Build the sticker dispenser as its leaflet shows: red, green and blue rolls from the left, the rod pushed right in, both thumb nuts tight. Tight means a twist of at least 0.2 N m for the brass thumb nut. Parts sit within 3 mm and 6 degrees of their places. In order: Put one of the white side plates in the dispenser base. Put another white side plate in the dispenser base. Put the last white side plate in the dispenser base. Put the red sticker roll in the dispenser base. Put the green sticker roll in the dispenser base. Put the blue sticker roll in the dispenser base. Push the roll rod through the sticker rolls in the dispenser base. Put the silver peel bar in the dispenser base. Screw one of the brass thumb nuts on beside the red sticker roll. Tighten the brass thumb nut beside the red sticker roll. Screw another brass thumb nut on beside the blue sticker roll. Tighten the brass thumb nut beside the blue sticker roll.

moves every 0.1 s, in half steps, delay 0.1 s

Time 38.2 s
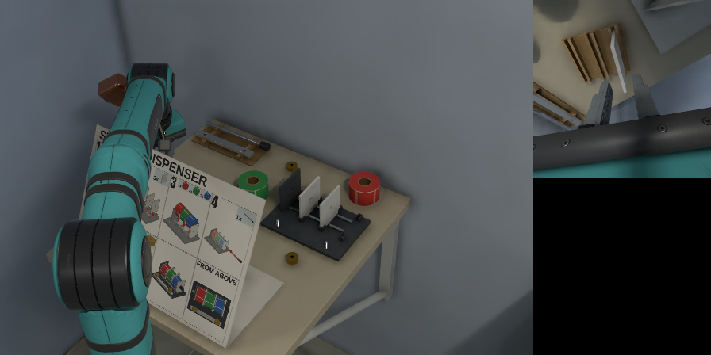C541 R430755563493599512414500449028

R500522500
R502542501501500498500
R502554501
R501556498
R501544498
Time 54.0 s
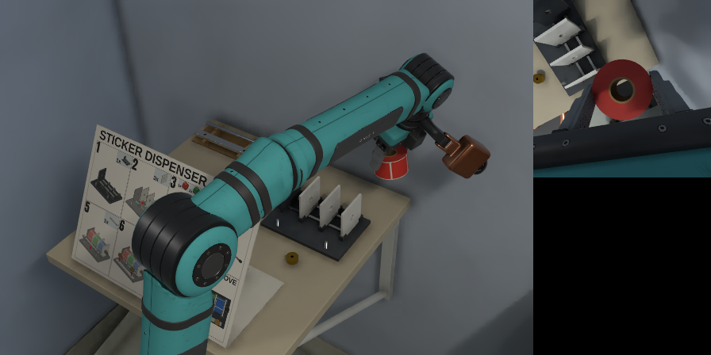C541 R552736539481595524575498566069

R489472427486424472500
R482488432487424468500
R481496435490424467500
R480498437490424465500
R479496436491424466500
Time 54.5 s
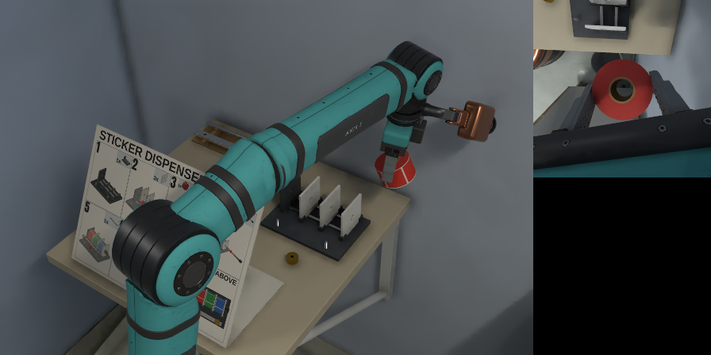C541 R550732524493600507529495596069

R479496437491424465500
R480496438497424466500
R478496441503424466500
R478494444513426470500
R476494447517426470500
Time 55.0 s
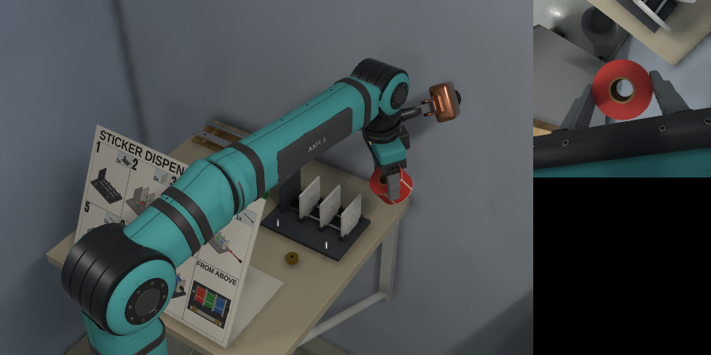C541 R546731512515599507473497596069

R475494449520426472500
R476494449522424472500
R474492449523424471500
R472496449524424473500
R463512454525426474500
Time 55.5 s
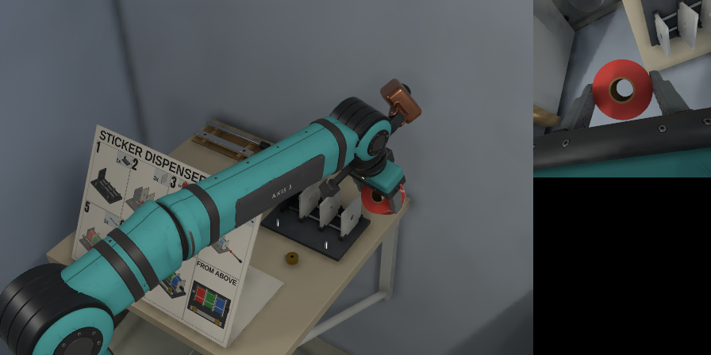C541 R542731503523593529430495572069

R452536460527428479500
R435570468532432485500
R420600477533434490500
R410620482536436495500
R407628485536436495500
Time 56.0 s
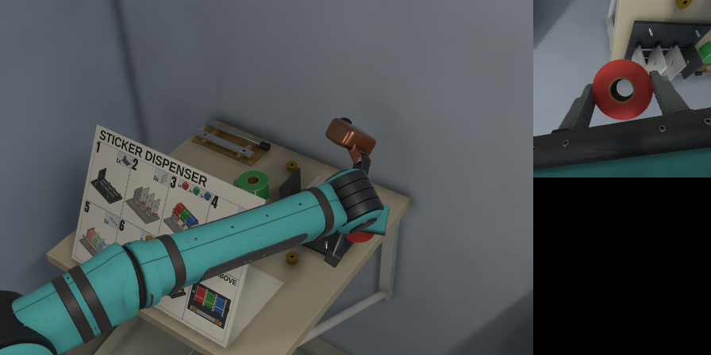C541 R530743495512579560403497523069

R408624484534440496500
R416616486534444497500
R433596488533456500500
R454576491532470503500
R474552495529484505500
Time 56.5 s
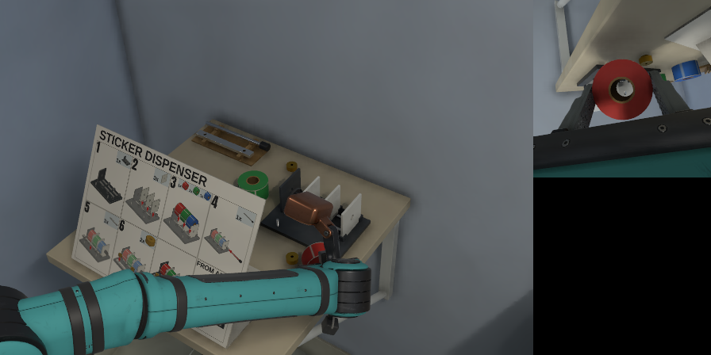C541 R513767492487561578401500484069

R487534499525492505500
hold
hold
R499498498503500501500
hold
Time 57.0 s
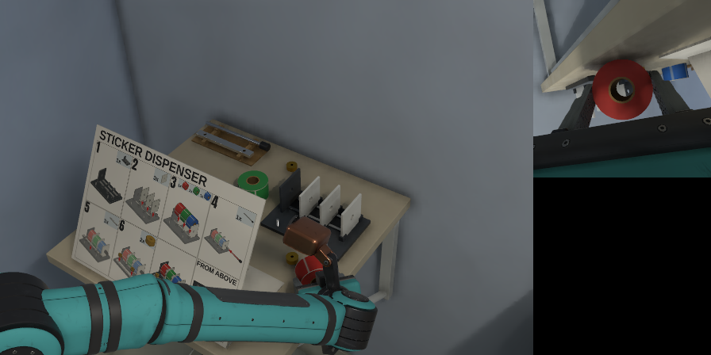C541 R511773492481550584402500479069

R499498498
hold
R499498498500500500510
hold
hold
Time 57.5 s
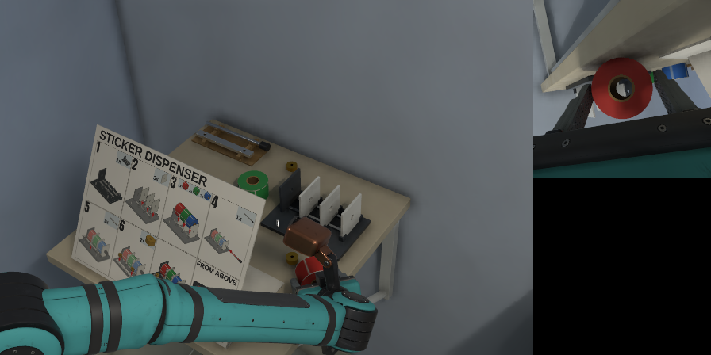C541 R511773492481550585402500479079

hold
hold
hold
R498500501495500499500
R498502504485500497500
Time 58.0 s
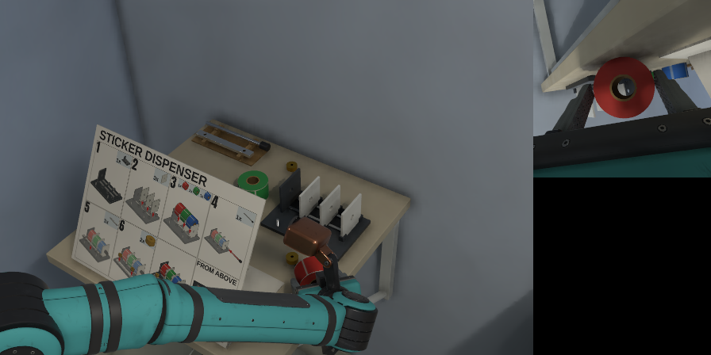C541 R511773492481550585402500479079

R494504510468500493500
R494504513454500490500
R495504515445500487500
R498504511441500486500
R499504506436500486500
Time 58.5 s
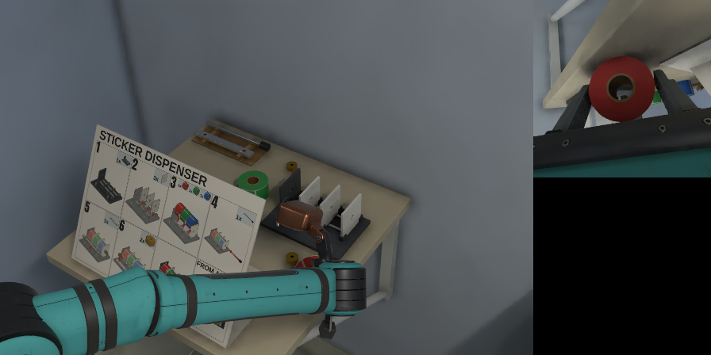C541 R510774494484569571402499479079

R500502497435500485500
R502500493434500485500
R501498490436500484500
R502498491436500485500
R504498491442500486500
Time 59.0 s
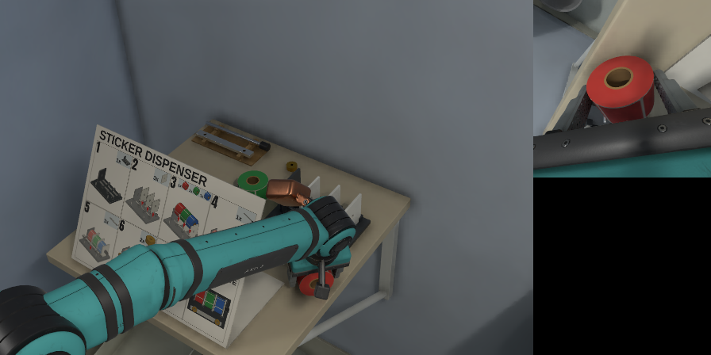C541 R510776494493596528402499479079

R502498492454500488500
R501498494466500492500
R499496496
hold
hold
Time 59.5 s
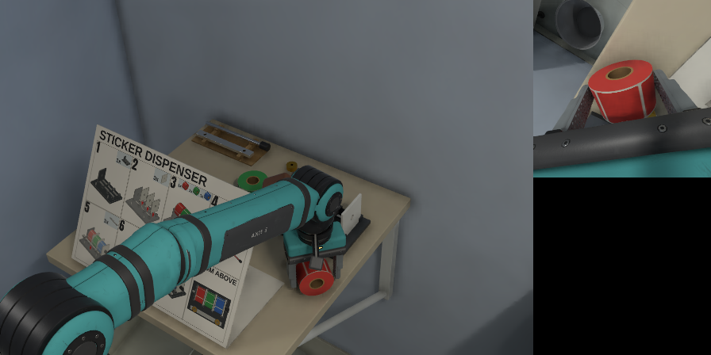C541 R511775493500600501402500479079

hold
R498498500500500500460
R498498500500500500460
R498498500500500500460
R498498498500500500490
R498498498500500500490
R500498498500500500490
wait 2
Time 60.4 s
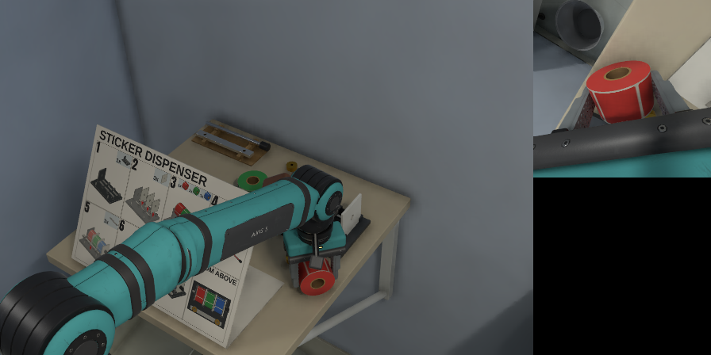C541 R511775493500600500402500479069

R498498500
hold
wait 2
R498488498
R498478502500498500500
R497460514500494500500
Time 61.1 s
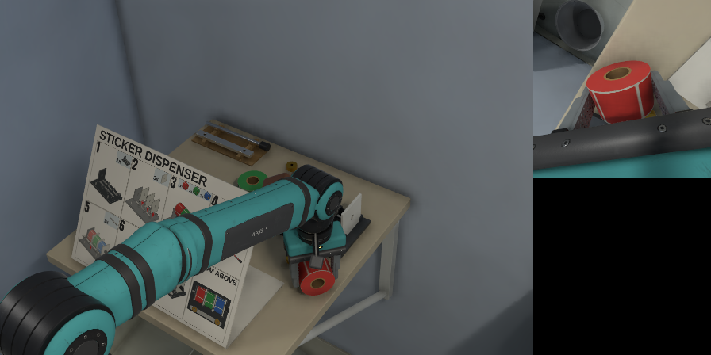C541 R511775493500600500402500479069

R495448532500488500500
R495438558500478500500
R491432584500468500500
R489426607500458500500
R487420620500454500500
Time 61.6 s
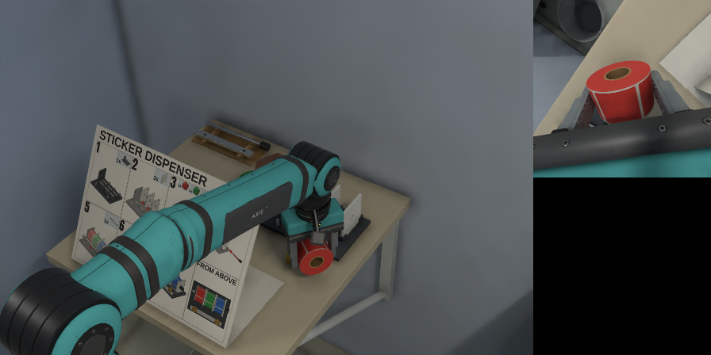C541 R510765501500600500405500468069

R488418627500452500500
R487422629502452501500
R486440635502450501500
R485462634502450501500
R486490621500454500500
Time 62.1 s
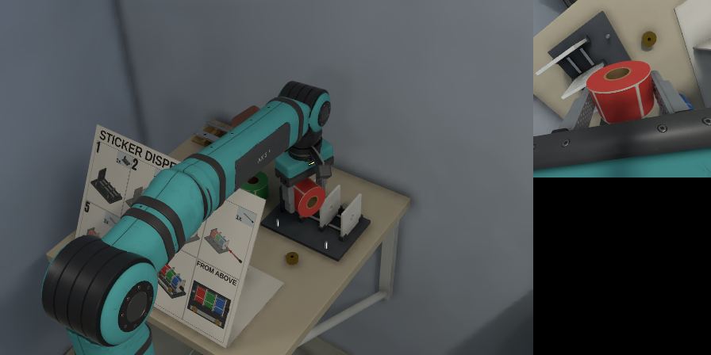C541 R508750527500600500421500438069

R488510600500462500500
R492518569501474501500
R494516545501482502500
R498510522
hold
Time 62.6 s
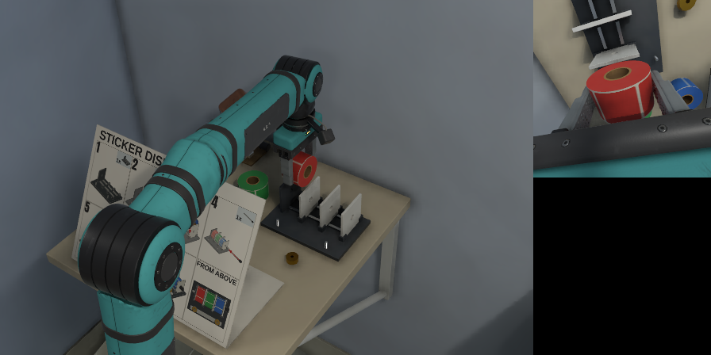C541 R506751547500600500439500420069

R498498501
hold
hold
R502506499
R502516499
R502532499
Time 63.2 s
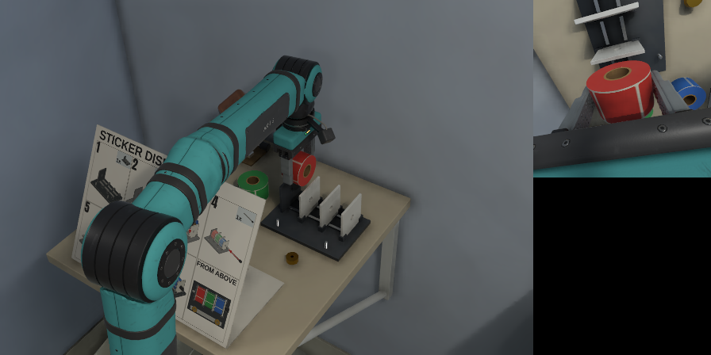C541 R506752548499600500441500419069

R499544498
R499556498
R499564498
R499564498
R499560498
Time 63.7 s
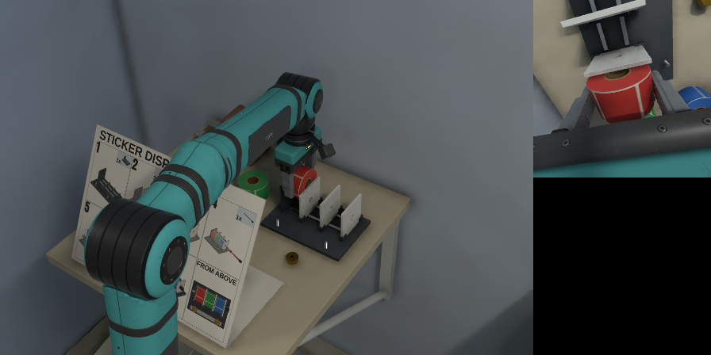C541 R506763549499600500441500419069

R499546498
R499532498
R499516498
R499506498
hold
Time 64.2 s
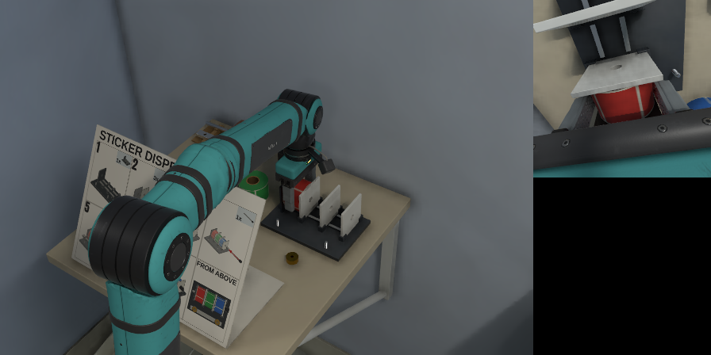C541 R506772549499600500441500419069

hold
R499498498500500500510
hold
hold
hold
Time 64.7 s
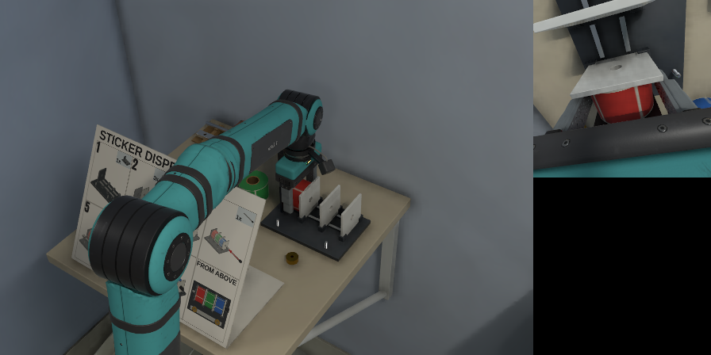C541 R506772549499600500441499419079

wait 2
R499488498
R499476498
R500452497
R499432498
R495416504502502499500
R485410511499504498500
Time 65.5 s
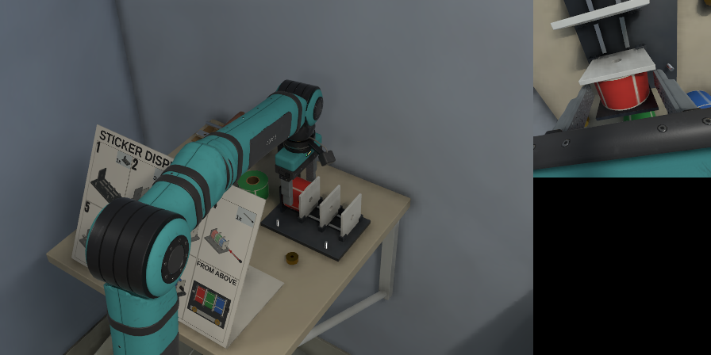C541 R506764549499600500441500419079

R462414525496510495500
R436426542491518492517
R411450559481524479500
R397480567471530469500
R397518567463530464500
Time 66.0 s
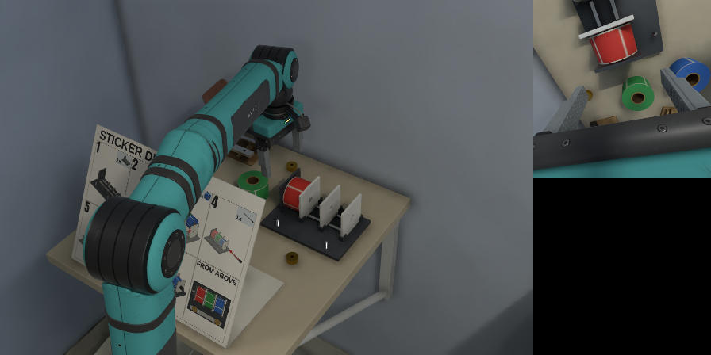C541 R495749556506600493433499426096

R404546560461526462500
R427566544466520467500
R450570529472514474500
R471558515480508484500
R484540507488504491500
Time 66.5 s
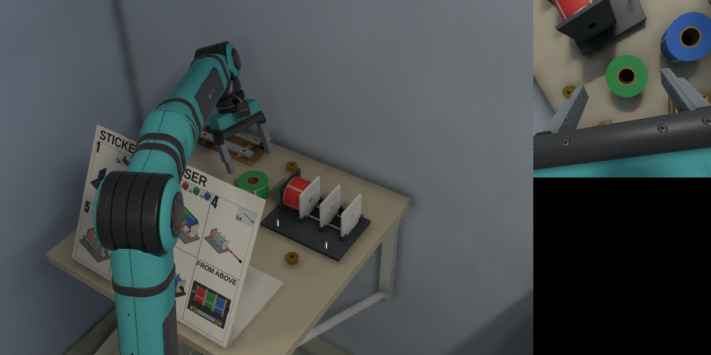C541 R479760567526591467421500438096

R491522503493502495500
R496508499498502498500
hold
hold
hold
hold
